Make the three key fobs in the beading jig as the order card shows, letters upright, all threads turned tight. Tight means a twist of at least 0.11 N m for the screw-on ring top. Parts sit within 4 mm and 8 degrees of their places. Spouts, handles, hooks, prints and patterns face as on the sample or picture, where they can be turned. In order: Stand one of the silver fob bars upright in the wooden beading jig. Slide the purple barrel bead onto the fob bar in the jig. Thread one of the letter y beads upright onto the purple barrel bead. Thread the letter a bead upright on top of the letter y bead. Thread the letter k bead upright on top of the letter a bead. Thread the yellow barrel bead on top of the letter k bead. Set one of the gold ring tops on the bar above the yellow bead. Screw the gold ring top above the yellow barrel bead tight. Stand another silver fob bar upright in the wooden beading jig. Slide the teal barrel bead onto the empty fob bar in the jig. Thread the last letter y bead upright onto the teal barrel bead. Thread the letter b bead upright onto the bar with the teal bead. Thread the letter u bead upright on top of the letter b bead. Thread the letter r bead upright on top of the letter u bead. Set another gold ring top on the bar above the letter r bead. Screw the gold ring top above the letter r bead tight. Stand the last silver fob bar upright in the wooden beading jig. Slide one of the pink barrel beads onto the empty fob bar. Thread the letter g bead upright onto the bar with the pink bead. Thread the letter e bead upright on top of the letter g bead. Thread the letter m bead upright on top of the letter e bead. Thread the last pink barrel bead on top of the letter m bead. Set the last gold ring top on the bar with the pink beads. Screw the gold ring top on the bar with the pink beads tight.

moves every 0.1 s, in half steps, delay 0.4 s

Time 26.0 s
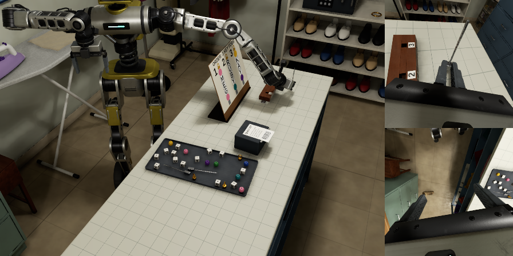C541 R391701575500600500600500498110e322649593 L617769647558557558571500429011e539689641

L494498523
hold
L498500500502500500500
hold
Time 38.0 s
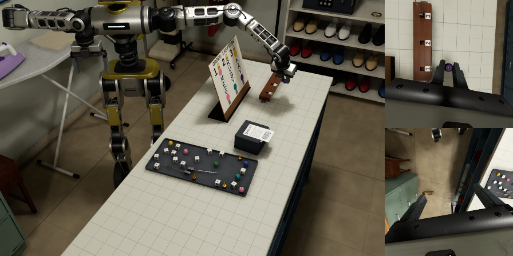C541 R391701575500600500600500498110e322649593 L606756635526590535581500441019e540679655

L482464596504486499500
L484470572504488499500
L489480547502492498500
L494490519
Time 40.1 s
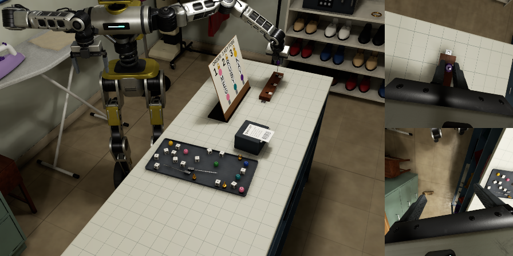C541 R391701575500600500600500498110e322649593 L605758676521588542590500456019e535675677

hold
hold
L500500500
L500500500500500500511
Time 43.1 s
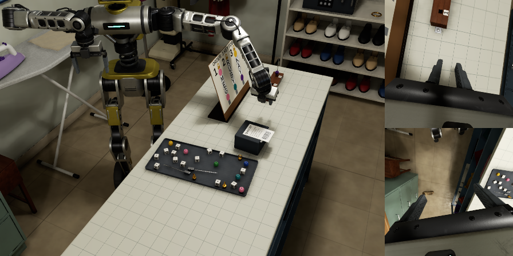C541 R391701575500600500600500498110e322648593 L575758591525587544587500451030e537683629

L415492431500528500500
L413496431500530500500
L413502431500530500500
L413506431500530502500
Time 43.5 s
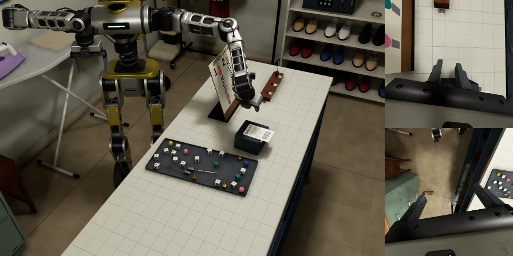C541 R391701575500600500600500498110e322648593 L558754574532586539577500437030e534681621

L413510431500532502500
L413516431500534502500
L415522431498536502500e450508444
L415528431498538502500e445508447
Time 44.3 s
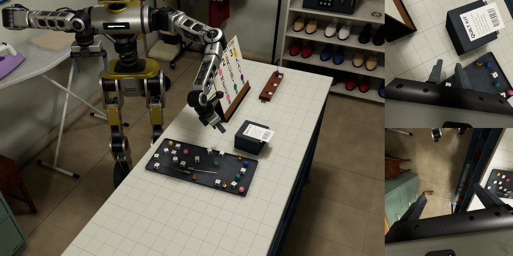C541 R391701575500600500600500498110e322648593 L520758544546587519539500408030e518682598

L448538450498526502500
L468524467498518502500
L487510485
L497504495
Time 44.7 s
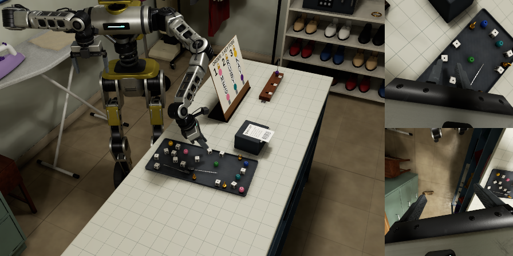C541 R391701575500600500600500498110e322649593 L503767529547588506511501401030e504687587

hold
L500500500500502500500
hold
L500502500
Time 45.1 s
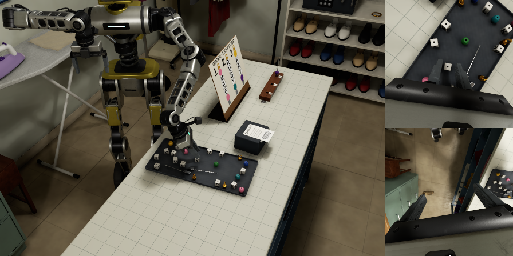C541 R391701575500600500600500498110e322649593 L497771523547588500501500400030e495691583

L502514500500502500500
L500528500500506500500
L500534500
L498532498
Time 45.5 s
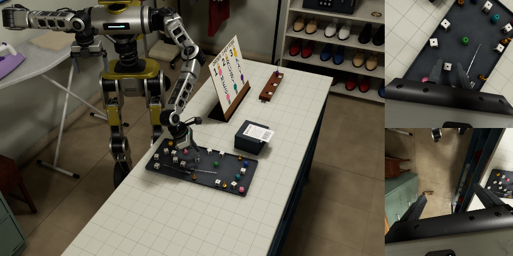C541 R391701575500600500600500498110e322649593 L497771523547588500500500400030e495691583

L500520500
hold
hold
hold
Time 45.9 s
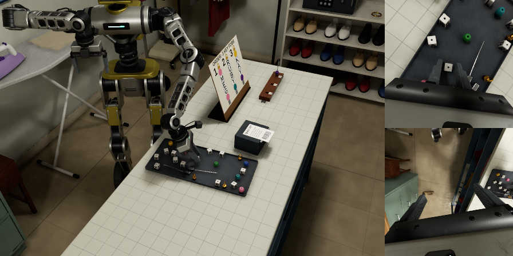C541 R391701575500600500600500498110e322649593 L497777523547588499497500400030e494694583

L500500500500502500480
hold
L500500500500500500500
hold
hold
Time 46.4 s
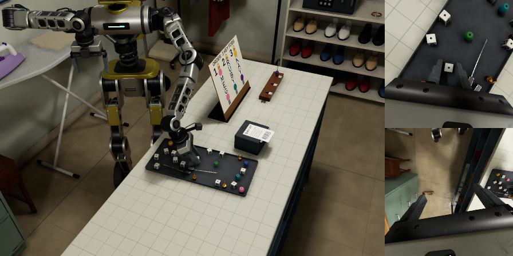C541 R391701575500600500600500498110e322649593 L497779523547588499497500400030e493696583

hold
L500482500
L502464502
L511448516500498508500
L524442537501494516500
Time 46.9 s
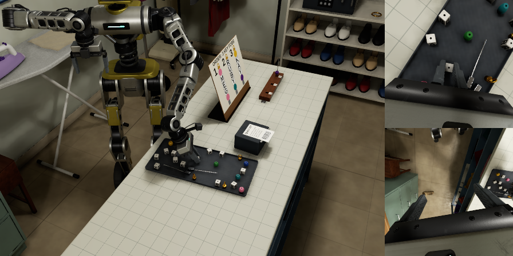C541 R391701575500600500600500498110e322649593 L497779523547588498497500400018e493696583

L540446556499490524500
L549456574500488531500
L555466584500488535500
L559472585500486535500
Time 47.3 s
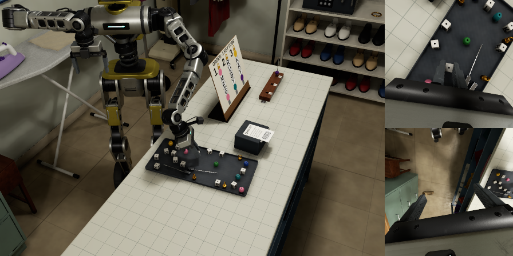C541 R391701575500600500600500498110e322649593 L499770525544590499497500400017e498691585

L562480583500484535500
L564486581498482532500
L566496582496482530500
L566502582495480528500
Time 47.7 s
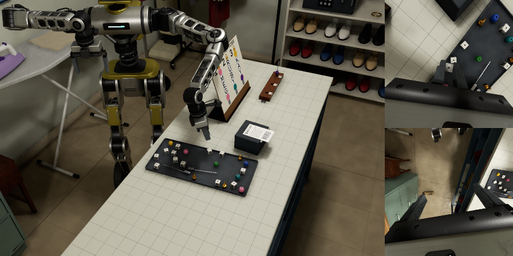C541 R391701575500600500600500498110e322649593 L510761541522597501506499400017e520683601

L568506580495480526500
L568512580496480522500
L571516579495478517500
L571520579495476513500
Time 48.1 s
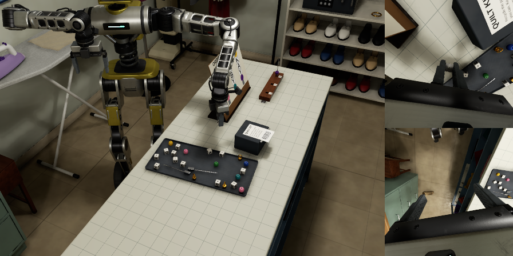C541 R391701575500600500600500498110e322649593 L523759559499600499520500402017e535682624

L571520579496476509500
Re500500500 L571522579499476506500e498500563
L572520581500476502500
L570518580500476500500
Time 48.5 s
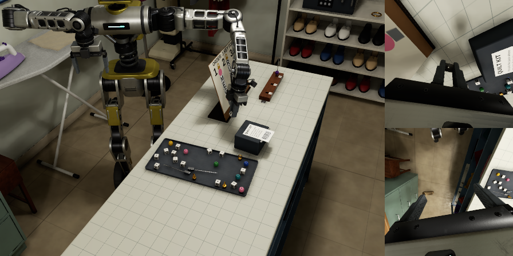C541 R391701575500600500600500498110e322649593 L538761576484599493535499406017e540681645

L571516585503474496500
L571512585505474493500
L571506589508476489500
L568502590511476486500e493494537
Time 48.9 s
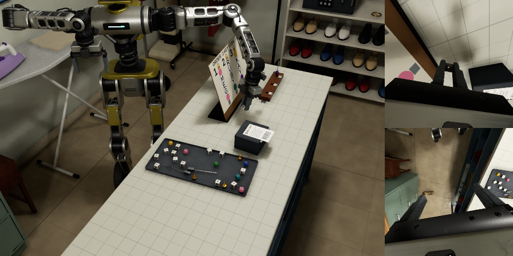C541 R391701575500600500600500498110e322649593 L554766594482598489552500414017e540681659

L568494592515476485500e491496535
L566488594517476485500
L563480595519476483500
L561474595522476482500
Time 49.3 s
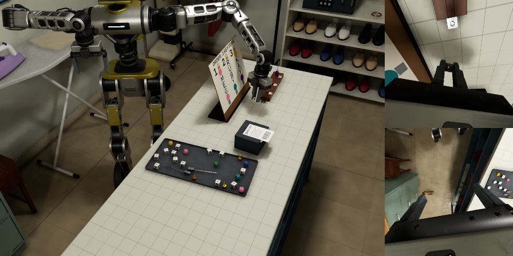C541 R391701575500600500600500498110e322649593 L569768613490599490567500426017e538679668

L557468596524478482500
L555462596526480482500e493482515
L553456596528480483500e493486513
L551450595529480485500
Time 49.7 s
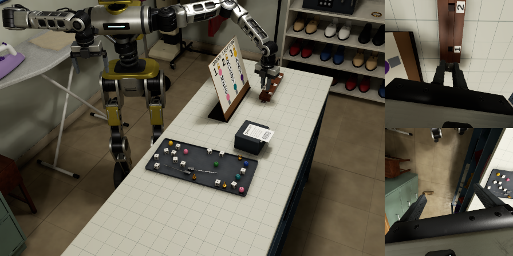C541 R391701575500600500600500498110e322649593 L583765633502600503579500439017e536677675

L546448592529482485500
L541448585527484487500
L530458565522488490500
L519474540516492493500
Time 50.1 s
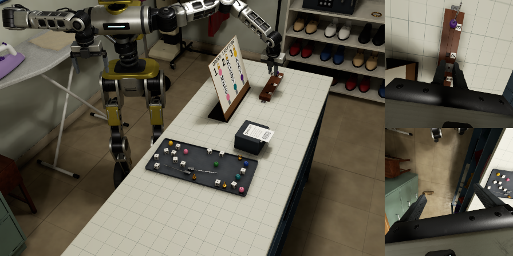C541 R391701575500600500600500498110e322649593 L595756654513596523588500452017e534673679

L509488518
hold
hold
hold
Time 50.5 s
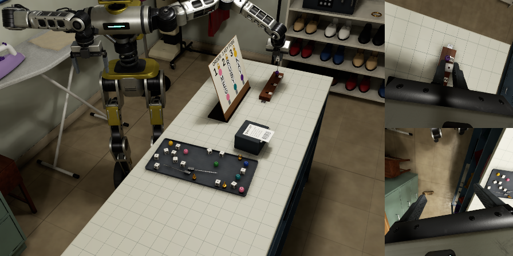C541 R391701575500600500600500498110e322649593 L603746671517589542593500462017e534668678

L506502513
L511502527
L508504520
L503508507
L500518500
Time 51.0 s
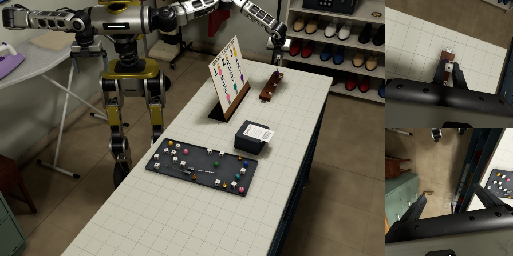C541 R391701575500600500600500498110e322649593 L603745672518588544593500463017e534668677

L500530498e508518491
L500548498e508526487
L500560500e509530483
L500564500
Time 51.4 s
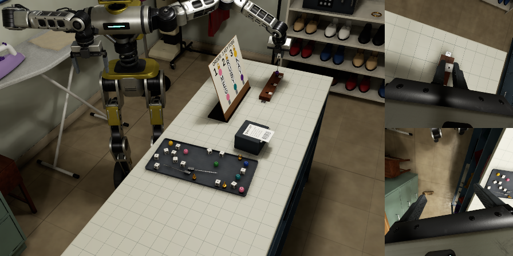C541 R391701575500600500600500498110e322649593 L605746676518588544593500463017e534669678

L500560500
L500544500
L500526500
L500512500
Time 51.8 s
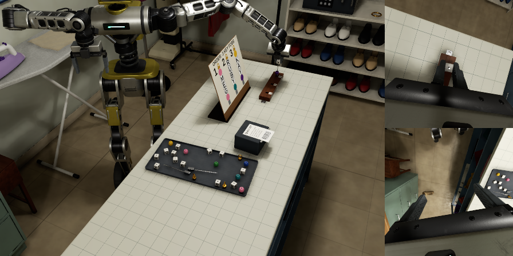C541 R391701575500600500600500498110e322649593 L605756676518588544593500463017e536674675

hold
hold
hold
L500500500500500502513
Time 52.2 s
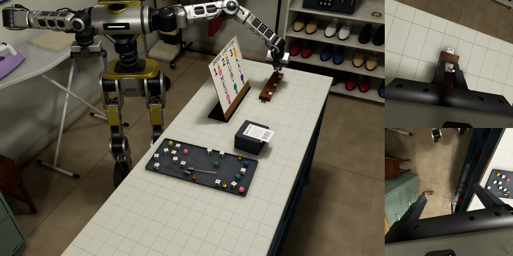C541 R391701575500600500600500498110e322649593 L605766676518588544593500463017e537678670

hold
hold
hold
L499496496
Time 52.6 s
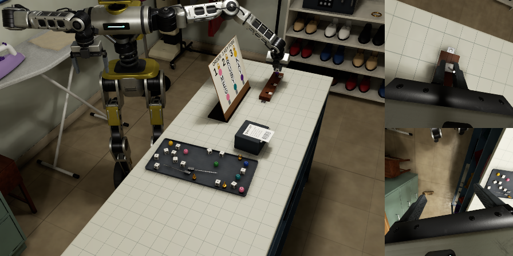C541 R391701575500600500600500498110e322649593 L605766676518588544593500463017e537678670

L493488484
L488482469
L486480444498498500500
L489486420493498503500
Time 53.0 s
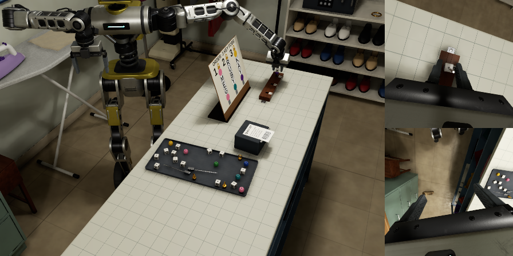C541 R391701575500600500600500498110e322649593 L605766676517588543593500463030e537678670

L498508404487498506500
L504528395482498507493
L503530389482498507500
L501524388482498507500
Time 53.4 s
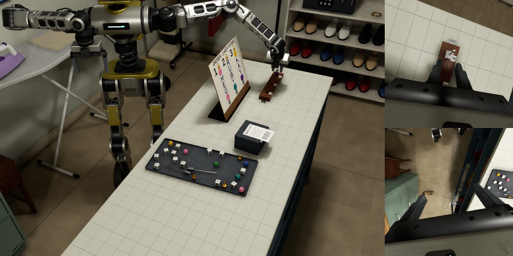C541 R391701575500600500600500498110e322649593 L602762666517589542593500464030e537676670

L495518387485500505500
L491512388485500505500
L484506389487502506500
L478500390487502504500
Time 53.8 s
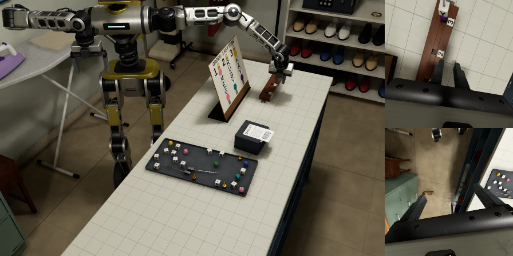C541 R391701575500600500600500498110e322649593 L603767643511594531594500465023e540680657

L472494391489504502500
L465486396491504502500
L460482399493506503500
L455478402495508503500
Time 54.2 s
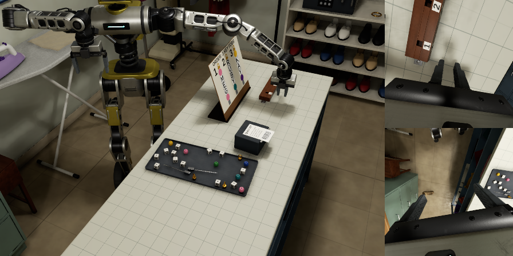C541 R391701575500600500600500498110e322649593 L600769619508597521593500464023e539685641

L448474407498508502500e490482466
L444470410498510500500
L439468415500512500500
L434470420502514498500
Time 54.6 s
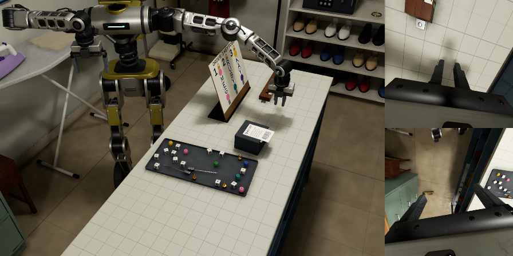C541 R391701575500600500600500498110e322649593 L592766596506599515592500461023e537686632

L429470425505514497500
L426470429507516497500
L421472432507518497500
L417478435507520495500
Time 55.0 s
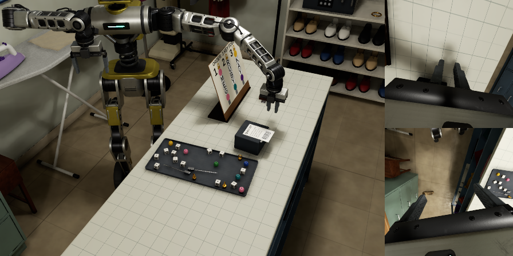C541 R391701575500600500600500498110e322649593 L580759577507599514589500454023e535682625

L414482439507522493500
L411488442509524494500
L408494448509526494500
L407504452510528492500
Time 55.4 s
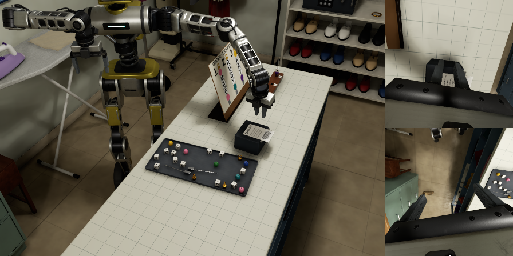C541 R391701575500600500600500498110e322649593 L563753562512598517582500443023e532679618

L407516456510530490500e456496445
L408528458508530489500
L412538461508532489500
L417550468508532487500
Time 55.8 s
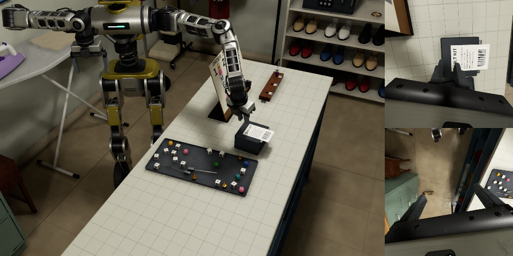C541 R391701575500600500600500498110e322649593 L544751549521596521570500428023e526677608

L422558473506532489500
L431558477504528491500
L450546482501522492500
L471530490501514496500
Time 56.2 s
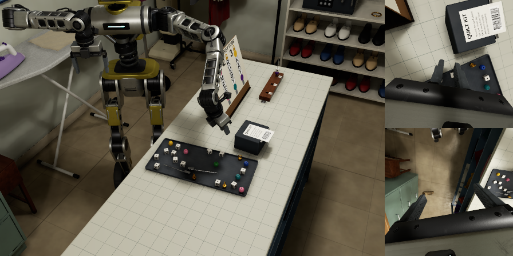C541 R391701575500600500600500498110e322649593 L524758541534592521551500414023e516678596

L489512496
hold
L500500500
hold
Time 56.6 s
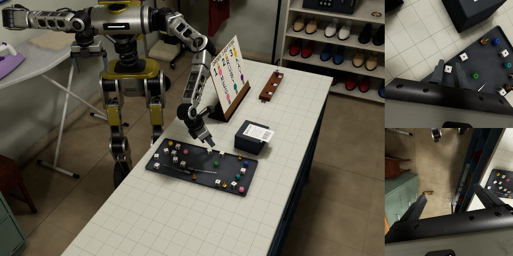C541 R391701575500600500600500498110e322649593 L511769536544588516534500406023e505684588

L500504498
L501518494500498500500
L501530492500496500500
L501534496
L500528498
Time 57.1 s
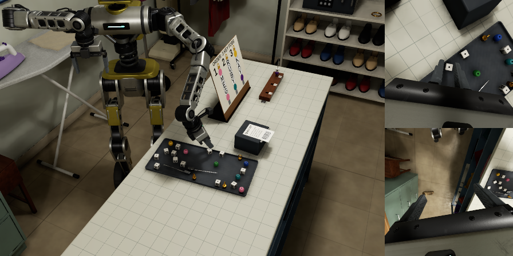C541 R391701575500600500600500498110e322649593 L510770536544588515533500405023e504685587

L500516498
hold
L500500500
L500500500500500500487
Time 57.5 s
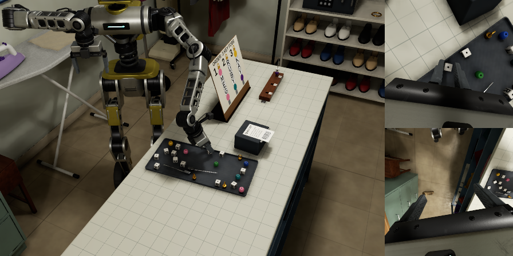C541 R391701575500600500600500498110e322649593 L510776535544588516534500406023e501689586

hold
hold
hold
hold
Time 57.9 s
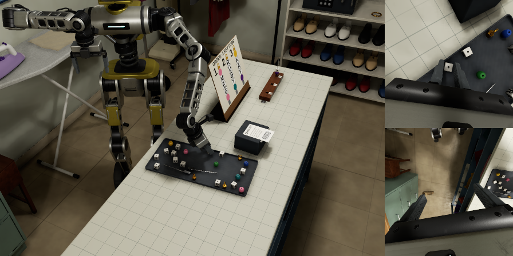C541 R391701575500600500600500498110e322649593 L510777535544588516534500406021e500691586

L500500500500500500504
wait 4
L500484500
L504466503
L515446509497498507500
L529434518495496515500
L549434532492492523500
L563442542489490528500
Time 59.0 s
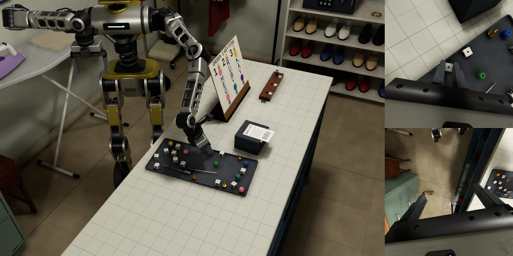C541 R391701575500600500600500498110e322649593 L510776535544588516534500406018e500690586

L571450546488490532500e586468592
L572456548488490532500e574480593
L574466551486490532500e564494593
L575472553486488530500
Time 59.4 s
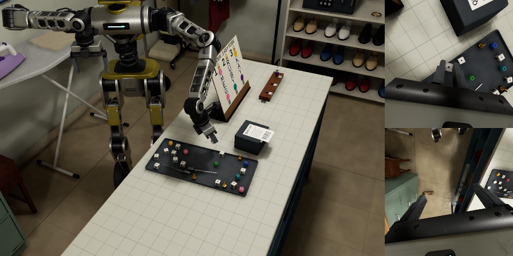C541 R391701575500600500600500498110e322649593 L517763538535593513537500407018e513680594

L577480555485488528500
L579488558485488526500
L580498560487488524500
L578506564490488520500
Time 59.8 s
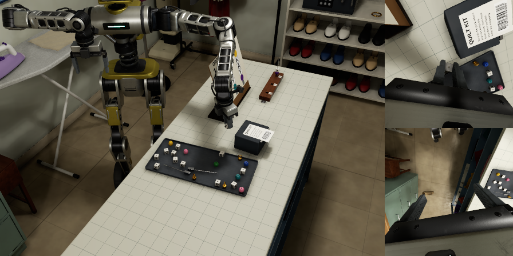C541 R391701575500600500600500498110e322649593 L532753549511599505544500410018e530676614

L575512565491486517500
L574518569492486513500
L572522573493486507500
L567526576495486503500
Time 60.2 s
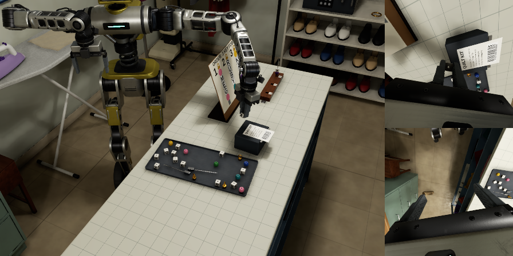C541 R391701575500600500600500498110e322649593 L549751562491599494552500415018e538679633

L564526579500486502500
L562526583502484500500
L557522586505484495500
L554520592508484491500e498508542
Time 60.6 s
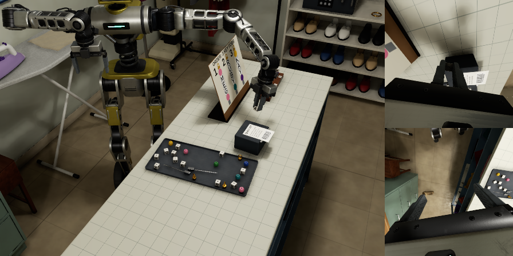C541 R391701575500600500600500498110e322649593 L565754577482597486561500420018e540681644

L553516596510484490500e498510544
L548510599512484488500
L546504602517484487500
L541498604519482485500
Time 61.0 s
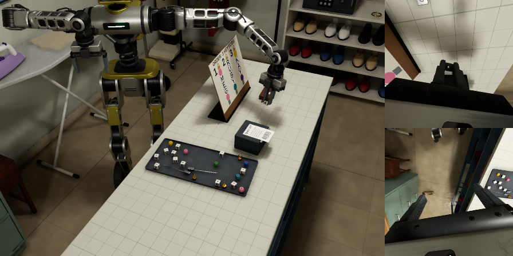C541 R391701575500600500600500498110e322649593 L579759595484598485569500428018e540682652

L538490603521482484500
L535482606524484482500e491492547
L531474606526484482500
L529468605528484483500
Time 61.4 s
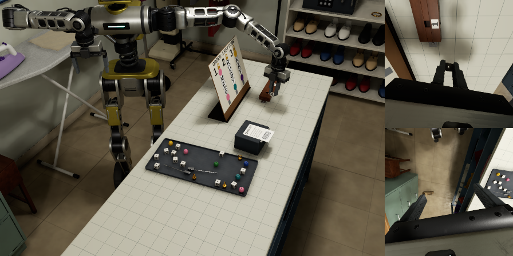C541 R391701575500600500600500498110e322649593 L589762616494600493578500437018e539683662

L525464604530484483500
L521460602529484485500e489476528
L518454599529484487500e489482526
L515454590527486487500
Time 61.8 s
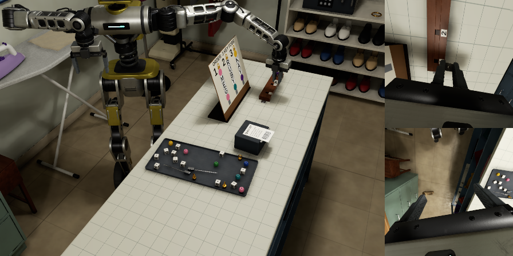C541 R391701575500600500600500498110e322649593 L597758639506599510585500448018e537680672

L512464567522490490500
L506476542515494495500
L504490521
hold
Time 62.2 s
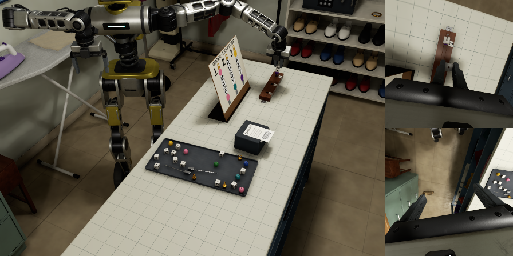C541 R391701575500600500600500498110e322649593 L602749662515594532591500458018e534675679

hold
L498500498500500500500
hold
L502500502
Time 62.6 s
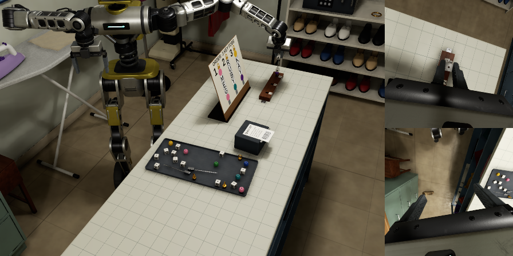C541 R391701575500600500600500498110e322649593 L603744672517588544593500463018e533672680

L506502513
L508502520
L507504516
L503510507
